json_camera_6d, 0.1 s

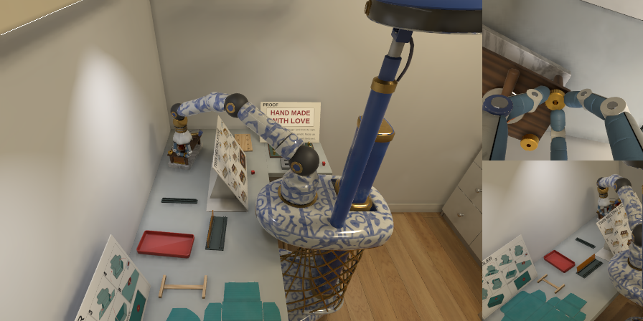R -289 -31 1472, -1 78 63, -24 61 -75, 19, tips 0 -25 147, 11 4 144, -15 2 143. Base. Camera 993, 1 -78 -62
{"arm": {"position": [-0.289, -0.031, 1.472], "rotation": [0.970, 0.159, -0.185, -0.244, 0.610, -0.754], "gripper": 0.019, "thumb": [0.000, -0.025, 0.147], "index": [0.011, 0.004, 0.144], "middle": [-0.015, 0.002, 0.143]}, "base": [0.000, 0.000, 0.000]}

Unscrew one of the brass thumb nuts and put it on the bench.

{"arm": {"position": [-0.294, -0.014, 1.451], "rotation": [0.986, 0.113, -0.123, -0.167, 0.606, -0.778], "gripper": 0.000, "thumb": [0.000, 0.000, 0.136], "index": [-0.008, -0.004, 0.130], "middle": [0.006, -0.004, 0.131]}, "base": [0.000, 0.000, 0.000]}
